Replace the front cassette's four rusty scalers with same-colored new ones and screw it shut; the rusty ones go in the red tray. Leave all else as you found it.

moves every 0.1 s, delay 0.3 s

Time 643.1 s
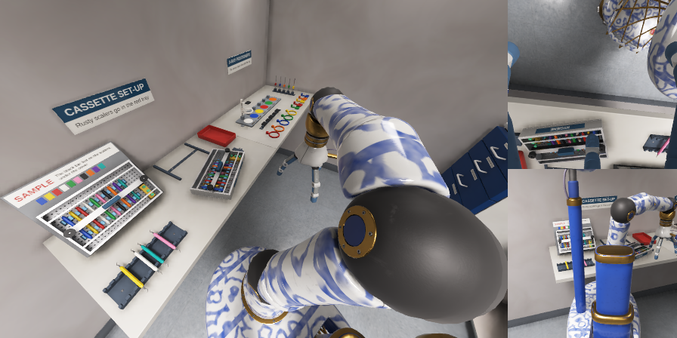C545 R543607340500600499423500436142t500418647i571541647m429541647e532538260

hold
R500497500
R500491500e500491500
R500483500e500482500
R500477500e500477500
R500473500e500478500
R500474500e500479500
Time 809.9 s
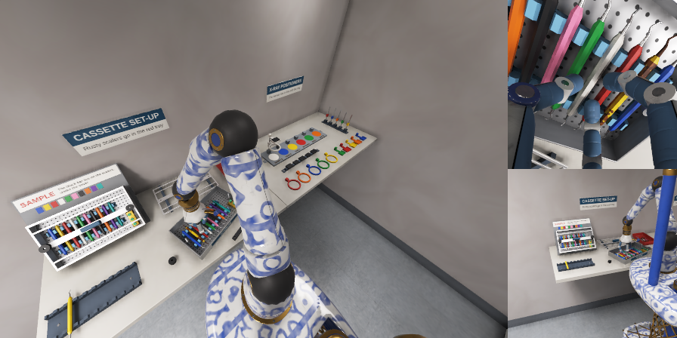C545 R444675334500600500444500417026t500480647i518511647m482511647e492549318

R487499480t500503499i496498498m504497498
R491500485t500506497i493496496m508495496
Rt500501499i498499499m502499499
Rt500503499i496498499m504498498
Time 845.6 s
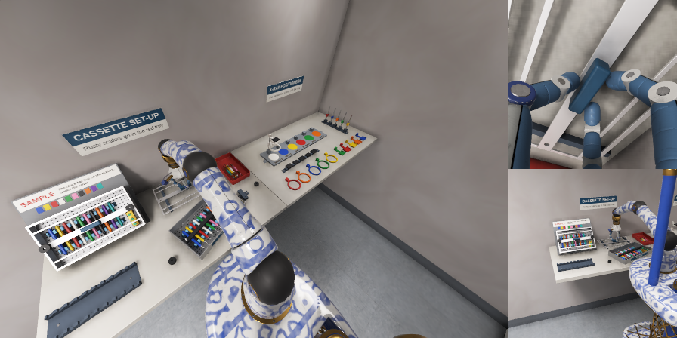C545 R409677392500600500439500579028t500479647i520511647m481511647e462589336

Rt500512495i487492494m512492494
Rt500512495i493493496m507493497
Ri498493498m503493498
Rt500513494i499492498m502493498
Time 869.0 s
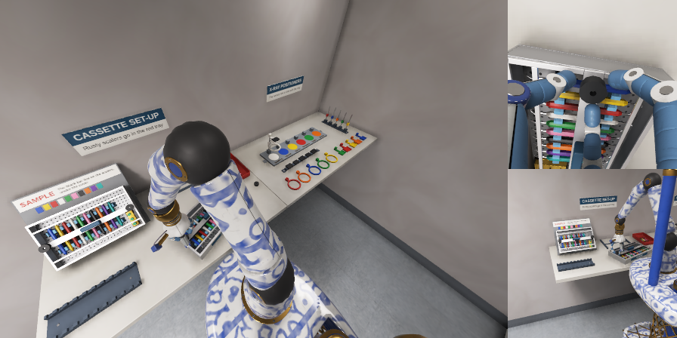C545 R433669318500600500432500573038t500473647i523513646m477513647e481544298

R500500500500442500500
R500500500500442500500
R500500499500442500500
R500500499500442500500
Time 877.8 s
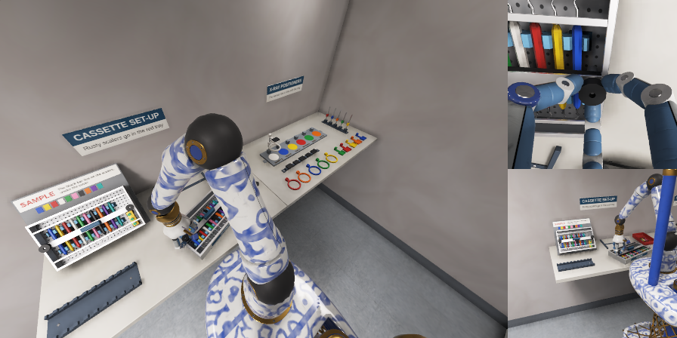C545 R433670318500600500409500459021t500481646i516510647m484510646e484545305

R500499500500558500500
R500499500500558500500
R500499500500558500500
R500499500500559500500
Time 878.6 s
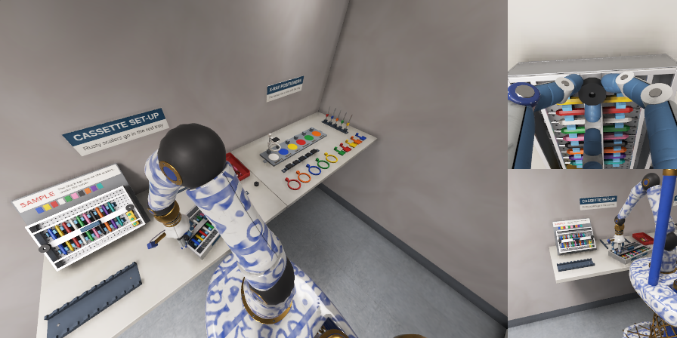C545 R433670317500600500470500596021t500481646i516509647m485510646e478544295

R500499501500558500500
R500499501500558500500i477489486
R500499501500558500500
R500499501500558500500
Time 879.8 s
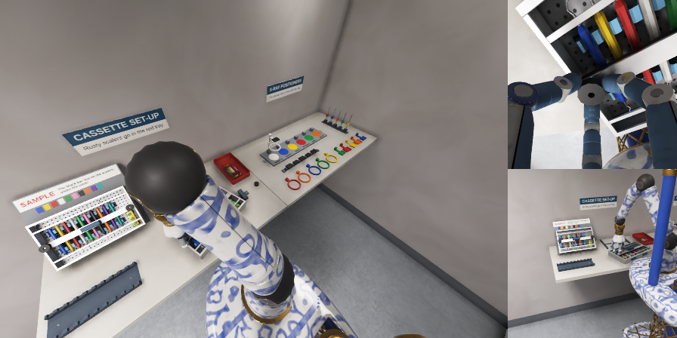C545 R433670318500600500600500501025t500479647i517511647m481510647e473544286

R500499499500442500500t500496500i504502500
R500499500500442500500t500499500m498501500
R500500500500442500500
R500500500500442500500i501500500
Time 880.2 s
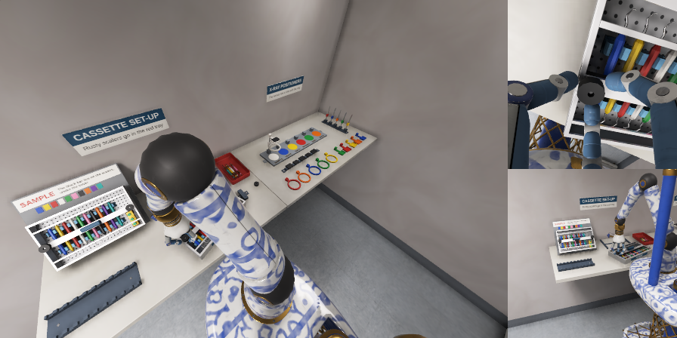C545 R433670318500600500566500575034t500474646i521513646m479512646e476544290

R500500500500442500500
R500500499500442500500
R500500500500442500500
R500500500501442500500
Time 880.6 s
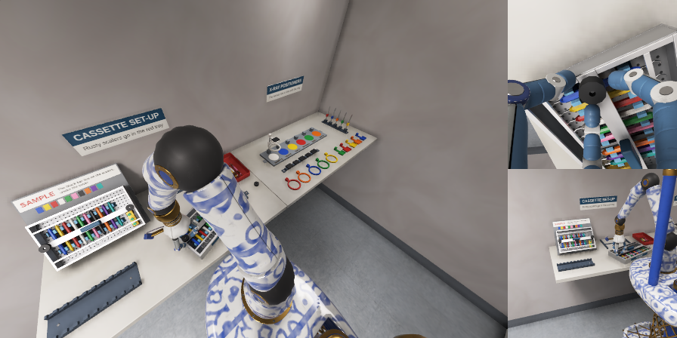C545 R433670318500600500488500599038t500473646i523514647m477513646e478544295

R500499500501442500500
R500499499500442499500
R500500500500442499500
R500500500500442500500
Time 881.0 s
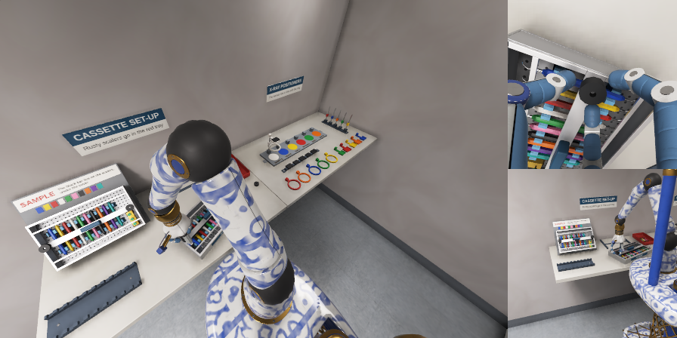C545 R433670318500600500418500557038t500473646i523514646m477513646e481544299

R500500500500442500500e509503516
R500500499500442500500
R500500500500443500500
R500500500500443500500
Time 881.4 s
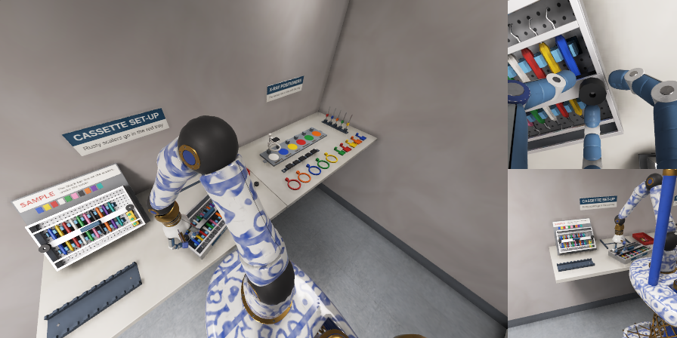C545 R433670318500600500403500477038t500473646i523514646m477513646e483545304

R501500500500442500500t500502500i498499500m502499500
R500500500500442500500t500504500i496498500m504498500
R500500499500442500500t500504500
R500500499500442500500t500504500i496498500m504498500
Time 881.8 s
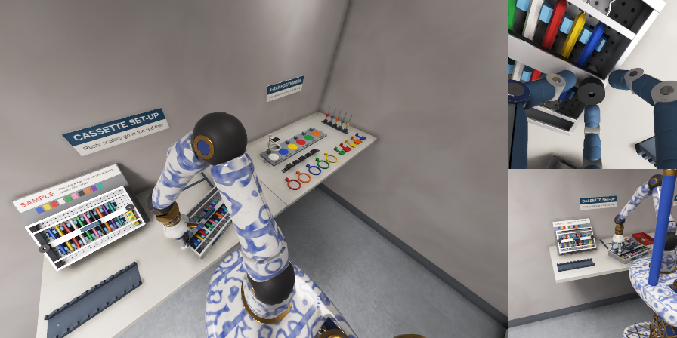C545 R433670318500600500452500412038t500473646i523514646m477513646e487547311

R500500500500446501500t500504500i496498500m504498500
R500499500500466501500t500499500i496497500m504498500
R500499500500487500500i496497500m504498500
R500500499t500501500i499499500m501500500
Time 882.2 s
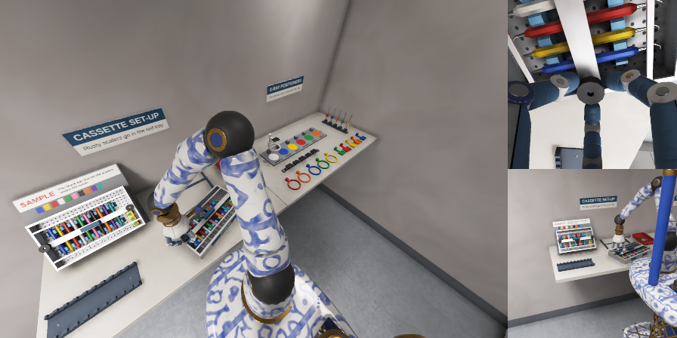C545 R433670317500600500534500406030t500477646i520512646m481511646e490550318

R500500500500500500500t500509498i492495496m508496496
Rt500515494i484491490m516491491
R500500500500502500500t500516493i481489488m518490489
R500500499500520500500t500511495i486491492m514492492
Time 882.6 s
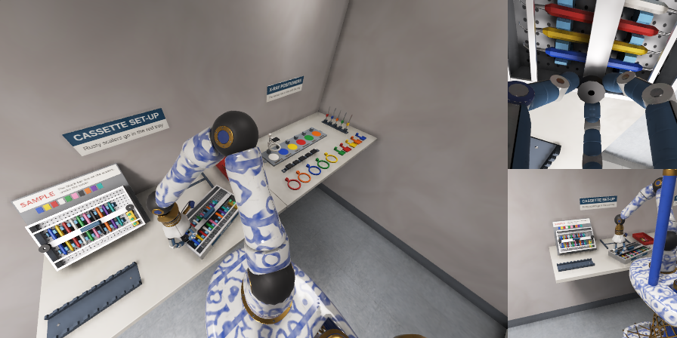C545 R433670317500600500561500421026t500477647i517510647m483510647e492551321

R499499499500543500500
R499499499500557500500t500512495i485491492
R499499500500561500500t500514493i482491490m516491491
R499499500500561500500t500516492i480490488m517489489
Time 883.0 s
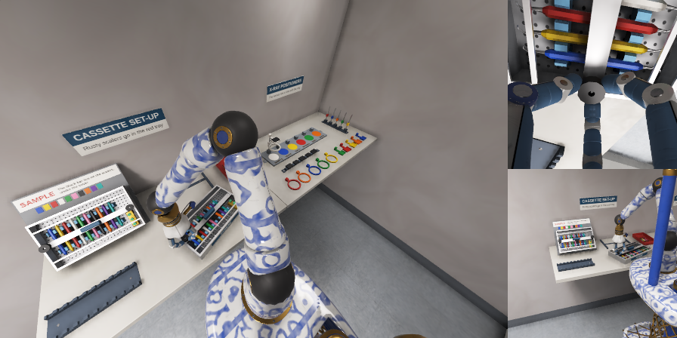C545 R433670317500600500552500415022t500480646i516509646m485509646e491551319

R498499500499561500500t500517492i479490488m518489489
R498499500499561500500
R498499501500561500500
R498499501500561500500
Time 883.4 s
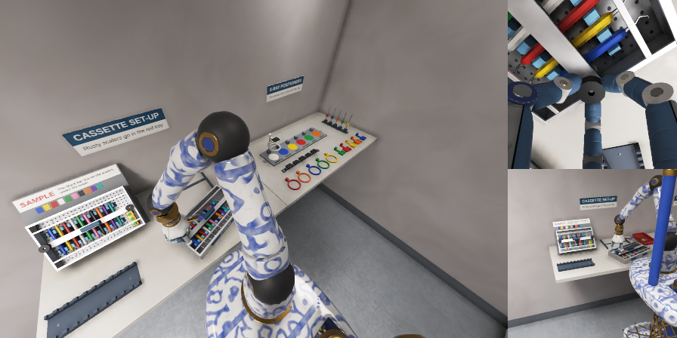C545 R433670317500600500471500404022t500480646i516509646m485509645e487547312

R498499501500561500500
R499499501500561500500
R499499501500560500500
R499499502500560501500
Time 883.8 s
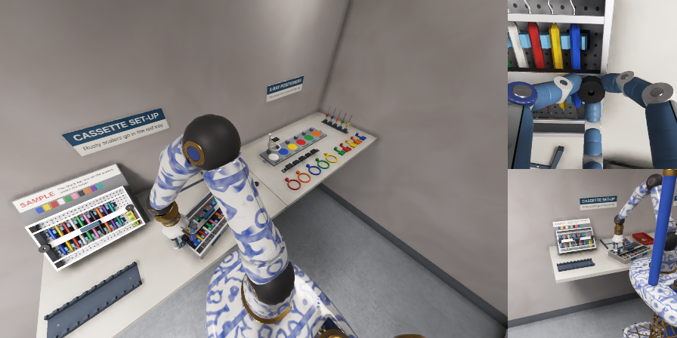C545 R432670318500600500407500462022t500480646i516509646m486509645e483545305

R499499502500561501500e496498491
R500499502500561500500
R500498502500561500500
R501498502500561500500
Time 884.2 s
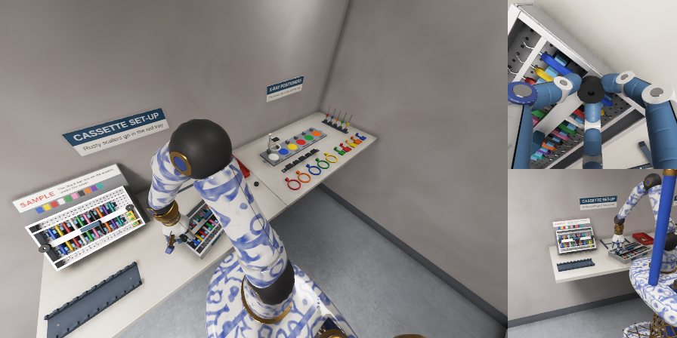C545 R432670318500600500412500547022t500480646i516509646m485509645e480545300

R502499501500561501500
R502499501500560500500
R503498500500560500500i478491488
R503498500500561500500
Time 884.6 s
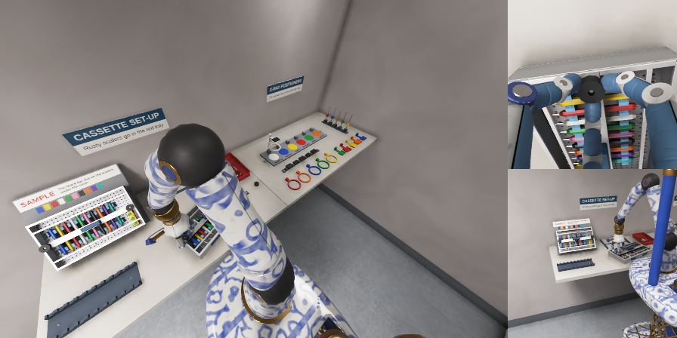C545 R433670319500600500481500598022t500480646i516509646m486509645e478544296

R503498500500561500500
R502499500500561500500
R502499499500559500500
R501498499500541500500t500515492i480493489m515489491
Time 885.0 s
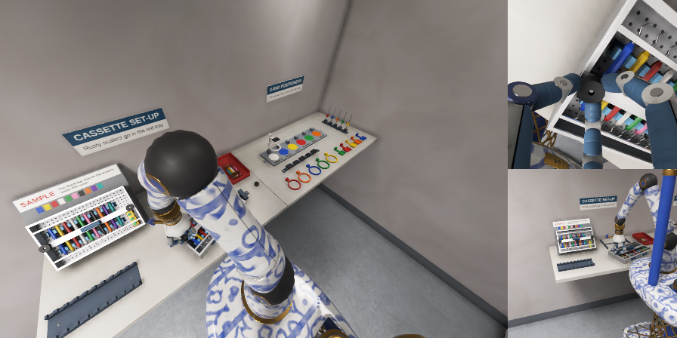C545 R433670318500600500563501577022t500480646i516509646m486509645e476544291

R501498500500518500500t500517492i477492488m516487490
hold
Ri476493488
Rt500514493i480492489m514489491
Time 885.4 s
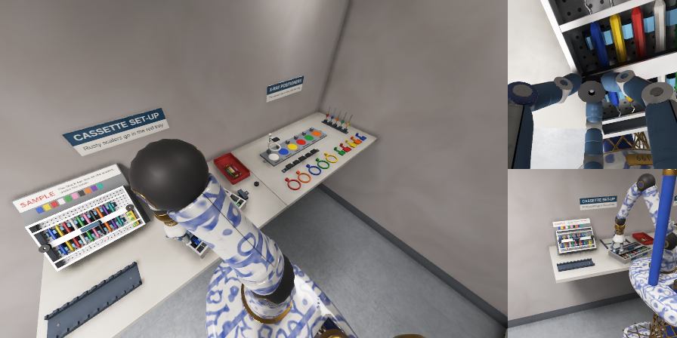C545 R434670318500600500599501511022t500480646i517508646m487510645e473544286

Rt500506498i491498497m506495497
Rt500499500i500501500m499500500
Rt500499500i501501500m499500500
R501499500t500499500m498501500
Rt500499499i501501499
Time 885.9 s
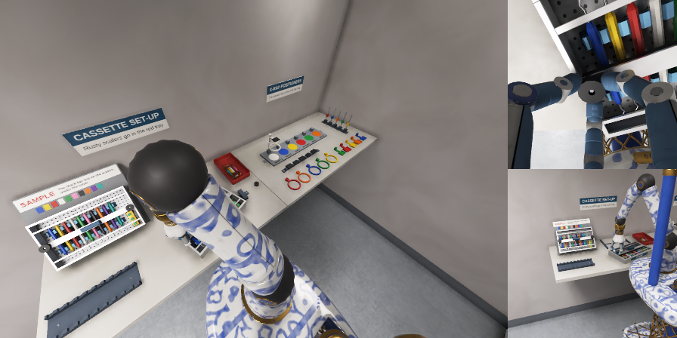C545 R434670318500600500600500508023t500479646i518508647m486511646e473544286

Rt500496500i504503500m496502500
Rt500493500i505505500m493503500
Rt500495500m493502500
Rt500498500
Rm497500501
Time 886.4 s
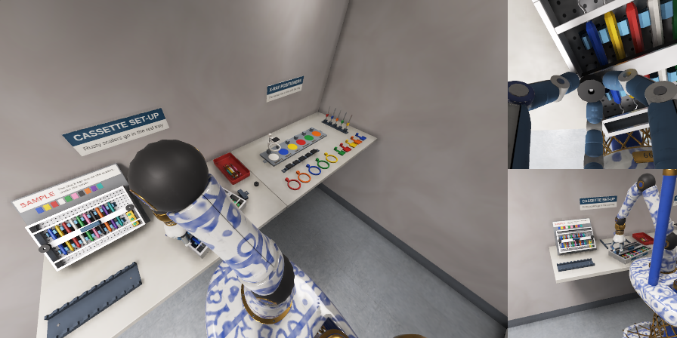C545 R434670318500600500600500508029t500476646i520510646m484512646e473544286

hold
hold
R500488500
R502477502500499500500
R508474509500494500500
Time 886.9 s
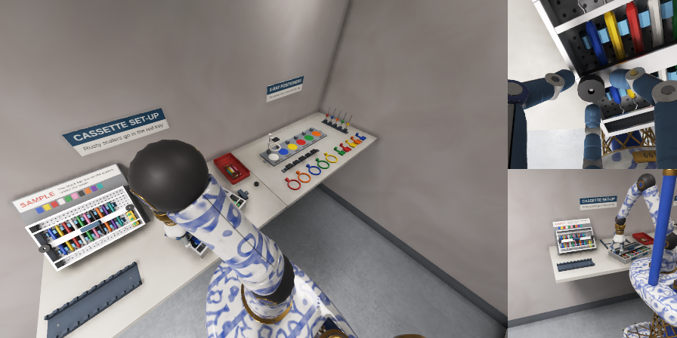C545 R434670318500600500600500508040t500472646i524514647m476514647e473544286

R516479518500487499500
R527488531500479499500
R536496540500473500500
R541500546500469500500
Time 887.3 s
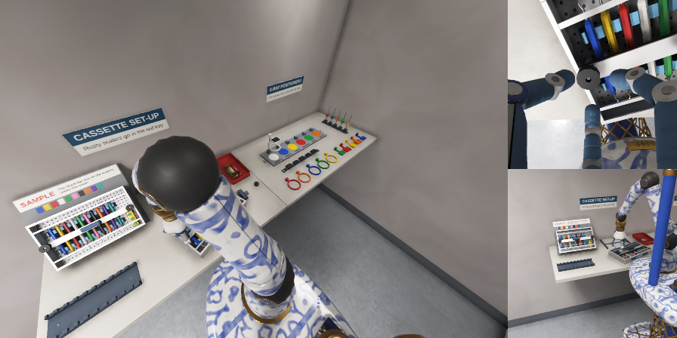C545 R435663320499600500599501511040t500472646i524514647m476514647e479541285

R542500548501467499500
R543500548501466499500
R544500548501466499500
R544500549501466499500
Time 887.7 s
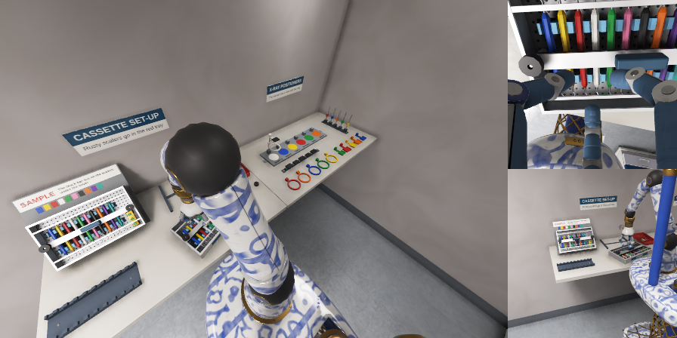C545 R449660335499600499589501545040t500472646i524514647m476514647e485540291

R543500548500466499500
R543500548500466499500
R543500548501466500500
R543500548501466500500
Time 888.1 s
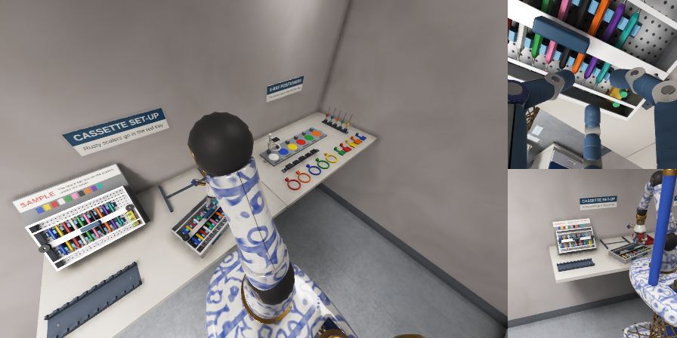C545 R467660355500600500557500582040t500472646i524514647m476514647e489541301

R543500548501467499500
R542500547501467499500
R540502545501468500500
R533510536501474500500
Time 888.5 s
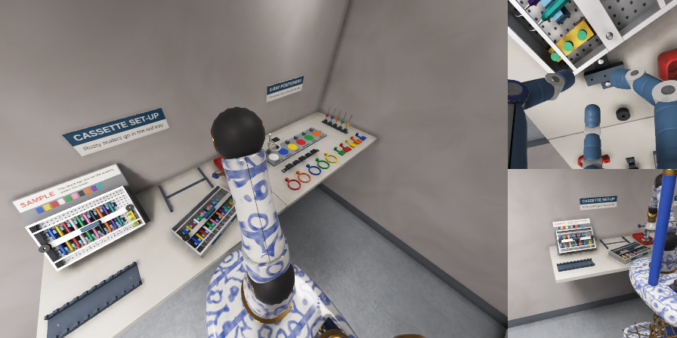C545 R485660375499600499512501599040t500472646i525514647m476514647e495546314

R525518527501481499500
R513522516501489499500
R505521507501495500500
R501513501
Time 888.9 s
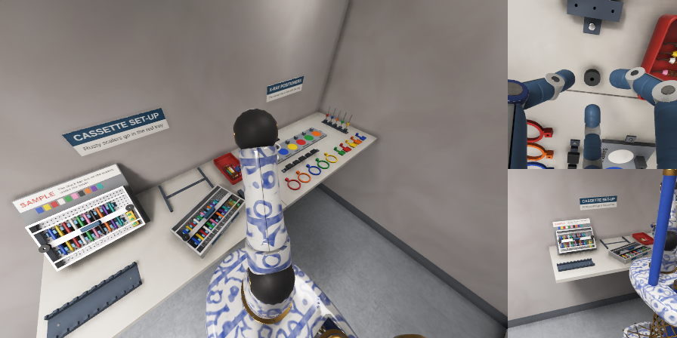C545 R501661393499600499469500595040t500472646i524514647m476514647e503553326

hold
hold
hold
R501510500
